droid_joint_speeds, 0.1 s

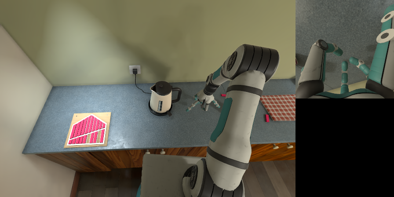R joints 17 49 98 0 33 -28, 582 -155 69, -1 0 -100, 98 20 0, 27, tips 0 -22 133, 113 -36 129, 12 17 133, -13 17 133, -112 -37 129. Torso joints 868. Base. Camera 16 190 905, 58 3 -81, 6 -100 0

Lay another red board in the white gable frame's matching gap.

[0.24, 0.50, -1.04, 0.15, 0.50, 0.11, 0.83, 0.000, 0.000, 0.000, 0.000, 0.000, 0.000, 0.000, 0.000, 0.000, 0.000, 0.000, 0.000, 0.000, 0.000, 0.000, 0.000, 0.000, 0.000, 0.00]
